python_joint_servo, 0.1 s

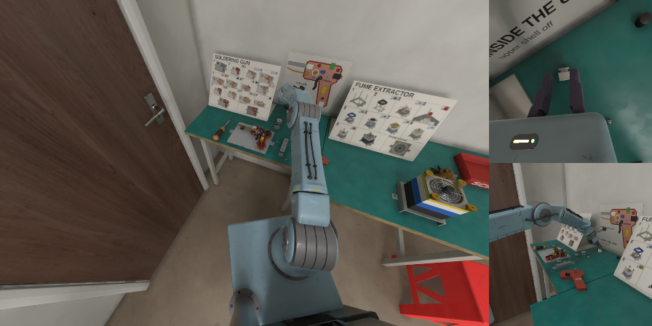R joints 16 74 9 41 -58 48 -131, 831 -250 52, 40 -46 -79, -75 -66 0, 27. Torso joints 511. Head -9 55. Camera 11 174 688, 57 -9 -82, -15 -99 0
arm.servo_j([0.278, 1.284, 0.159, 0.713, -1.017, 0.833, -2.281])
arm.gripper.move(0.027)
torso.move(0.511)
head.move(-0.149, 0.960)

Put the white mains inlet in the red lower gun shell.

arm.servo_j([0.278, 1.286, 0.158, 0.713, -1.018, 0.831, -2.279])
